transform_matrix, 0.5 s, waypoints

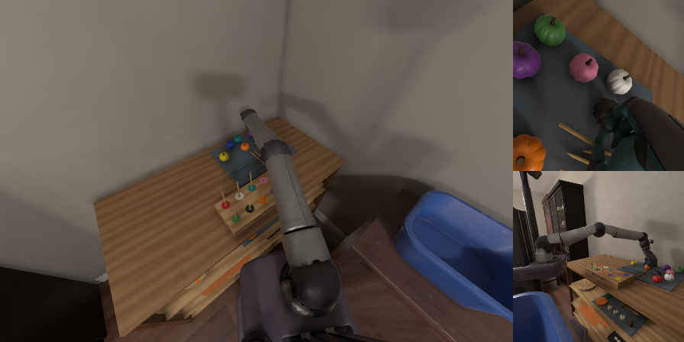R 780 23 62, -11 22 -97, 40 -88 -24, 0, tips 18 39 106, 19 53 108, 7 44 64, -10 42 57, -21 41 52. Base. Head -8 50. Camera 20 143 759, 63 -9 -77, -14 -99 0
matrix: 0.911 0.398 -0.110 0.780 0.413 -0.885 0.217 0.023 -0.011 -0.243 -0.970 0.062; gripper: 0.000; thumb: 0.018 0.039 0.106; index: 0.019 0.053 0.108; middle: 0.007 0.044 0.064; ring: -0.010 0.042 0.057; little: -0.021 0.041 0.052
base: 0.000 0.000 0.000
head: -0.142 0.876

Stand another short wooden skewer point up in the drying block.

matrix: 0.925 -0.237 -0.297 0.641 -0.031 -0.826 0.563 0.007 -0.379 -0.512 -0.771 0.099; thumb: 0.018 0.041 0.104; index: 0.019 0.050 0.106
